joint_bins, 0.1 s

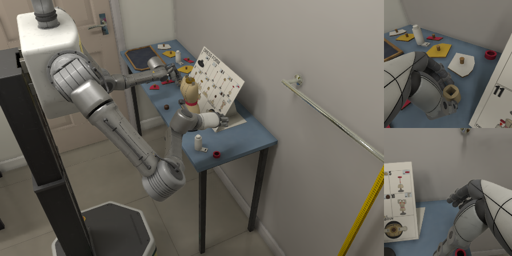R joints 25 47 -65 112 -18 -51 127, 593 -122 988, 34 55 -76, 92 -36 15, 100, tips 9 -7 134, 24 109 135, 7 109 135, -11 110 131. L joints 17 12 9 65 -11 -42 71, 686 470 835, 41 -24 -88, -50 -86 0, 29, tips 15 -28 133, 26 -74 135, 6 -73 135, -11 -46 61. Torso joints 911. Base. Camera 45 -1137 1916, 31 70 -64, 91 -42 -1

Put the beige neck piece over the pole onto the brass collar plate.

128 128 128 128 128 128 128 246 128 128 128 128 128 128 128 128 128 128 128 128 125 129 125 142 135 118 121 33 128 127 128 128 128 128 128 128 128 128 128 128 128 128 128 128
